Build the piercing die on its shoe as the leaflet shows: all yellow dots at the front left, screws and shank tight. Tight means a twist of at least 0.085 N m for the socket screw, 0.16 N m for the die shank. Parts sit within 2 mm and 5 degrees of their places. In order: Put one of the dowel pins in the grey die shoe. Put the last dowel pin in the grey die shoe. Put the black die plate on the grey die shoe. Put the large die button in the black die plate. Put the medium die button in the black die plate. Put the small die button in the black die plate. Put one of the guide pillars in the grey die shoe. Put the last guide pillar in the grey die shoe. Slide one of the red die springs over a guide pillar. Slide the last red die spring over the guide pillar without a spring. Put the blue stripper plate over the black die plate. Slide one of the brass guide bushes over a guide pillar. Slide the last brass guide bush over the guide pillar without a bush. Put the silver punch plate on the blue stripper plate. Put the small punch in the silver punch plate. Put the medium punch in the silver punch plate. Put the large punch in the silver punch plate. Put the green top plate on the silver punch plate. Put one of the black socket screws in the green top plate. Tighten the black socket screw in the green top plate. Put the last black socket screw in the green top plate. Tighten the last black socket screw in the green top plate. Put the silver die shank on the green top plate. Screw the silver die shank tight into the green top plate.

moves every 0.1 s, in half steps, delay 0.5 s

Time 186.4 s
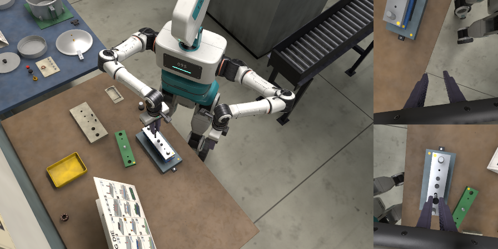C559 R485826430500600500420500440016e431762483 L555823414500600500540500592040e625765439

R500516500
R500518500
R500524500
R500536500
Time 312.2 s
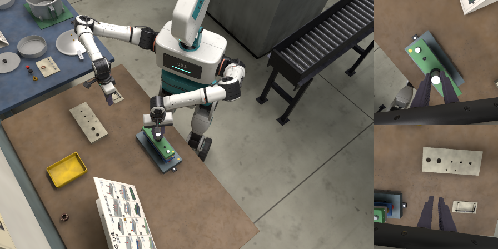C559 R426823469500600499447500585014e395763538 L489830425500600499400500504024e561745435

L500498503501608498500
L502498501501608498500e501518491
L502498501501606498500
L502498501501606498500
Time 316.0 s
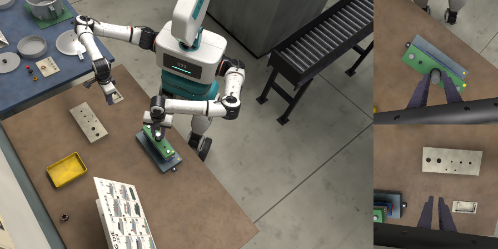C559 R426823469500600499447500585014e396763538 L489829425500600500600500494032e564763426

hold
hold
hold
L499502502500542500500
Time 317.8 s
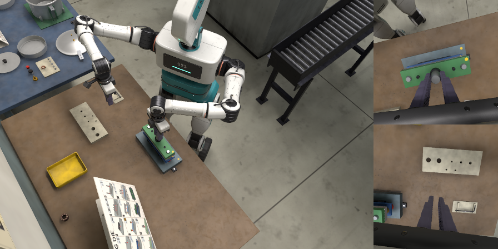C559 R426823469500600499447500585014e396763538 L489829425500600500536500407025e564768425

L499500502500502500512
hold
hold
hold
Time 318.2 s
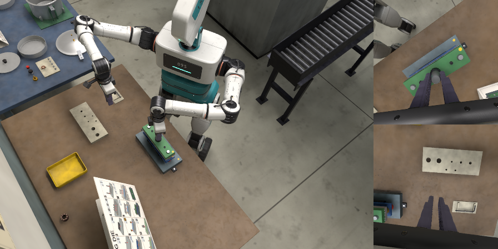C559 R426823469500600499447500585014e396763538 L489830425500600500520500402024e564768424

L501500498
hold
hold
hold
hold
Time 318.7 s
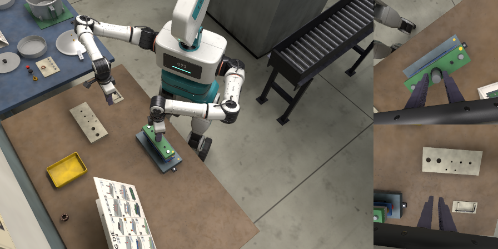C559 R426823469500600499447500585014e395763538 L489830426500600500519500402036e564768425

hold
R500500500500498500540 L500480500
R500500500500498500540 L501458498500498500540
R500500500500500500540 L507432490500488500540
R500500500500500500540 L515416479500478500540e508452513
R500500500500500500540 L530420458500472500540
R500500500500500500533 L547438438501472498525
L556460425501472498500
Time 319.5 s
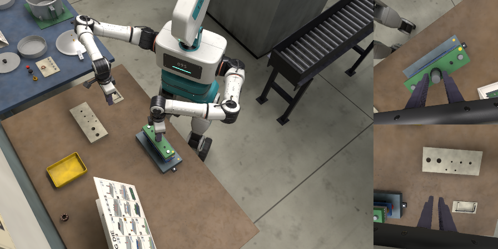C559 R426823469500600499446500584014e396763538 L489827425500600500519500402036e564766425

L559476417500470500500
L562490414498470499500
L562500417498472499500
L553506430498476499500
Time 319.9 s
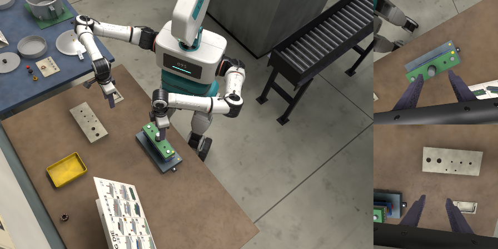C559 R426823469500600499446501584054e395763538 L494810419500600500535500406080e568758427

L538504446500482500500
L521502471498490499500
L507500490
hold
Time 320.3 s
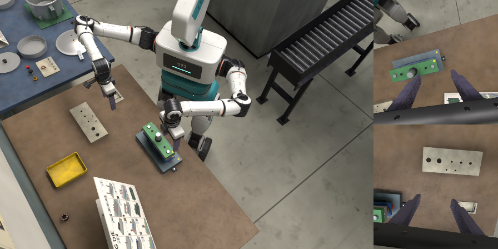C559 R426823469500600499446500584081e395763538 L505805403500600500553501415080e574758426

hold
hold
hold
hold
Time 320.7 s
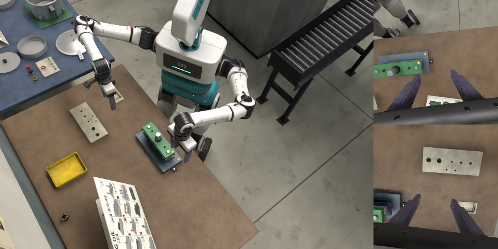C559 R426823469500600499446500584081e396763538 L515806391500600500564500423080e578760425

hold
hold
hold
hold
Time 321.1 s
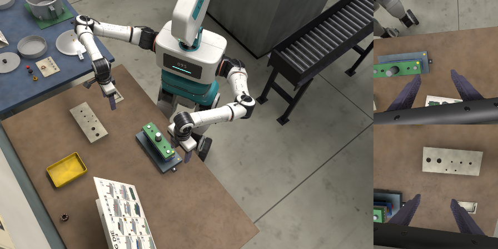C559 R426823469500600499446500584081e395763538 L515806391500600500564500423080e578759425

hold
hold
hold
hold
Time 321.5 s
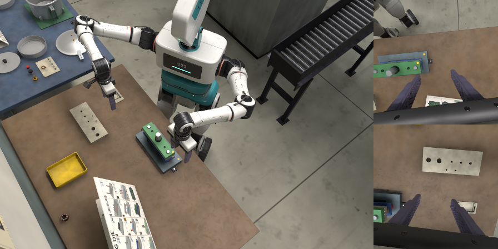C559 R426823469500600499446500584081e396763538 L514806391500600500564500423080e578759425

done
